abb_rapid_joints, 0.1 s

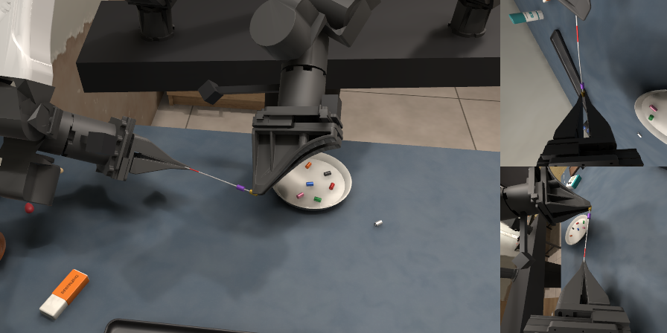R joints -14 49 88 78 37 103, 443 -228 71, -15 86 -49, 64 -30 -71, 0. L joints 49 43 86 4 122 100, 498 -126 88, 80 -13 -58, -51 35 -78, 5. Camera 913 -154 525, -72 3 -70, 3 100 1
T_ROB_R: MoveAbsJ [-13.8,49.2,88.1,78.3,37.2,103.0], vmax, fine, tool0;
T_ROB_R: g_MoveTo 0.0;
T_ROB_L: MoveAbsJ [49.1,42.6,86.3,4.1,121.6,100.5], vmax, fine, tool0;
T_ROB_L: g_MoveTo 5.0;

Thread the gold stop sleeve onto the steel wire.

T_ROB_L: g_MoveTo 0.0;
